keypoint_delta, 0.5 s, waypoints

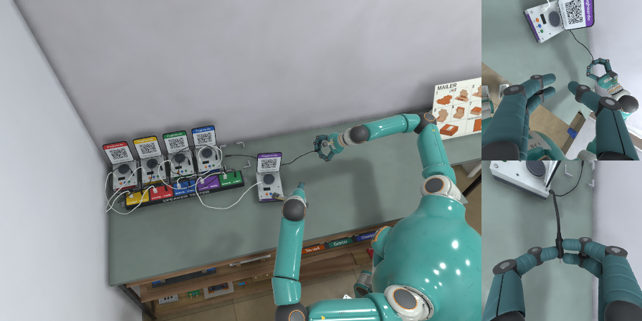R 334 1206 948, -53 80 30, -26 -48 84, 5, tips 0 -13 129, 12 8 130, -12 8 130. L 201 1091 644, 21 72 66, 29 -69 67, 18, tips 0 18 145, 12 -17 147, -12 -17 147. Base. Camera 1388, -1 80 59, 100 1 0

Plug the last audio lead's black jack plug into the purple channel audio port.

R490500497497498500499503492t500505498i500497499m500497499 L499500500t500500500i500500500m500500501 B503507484
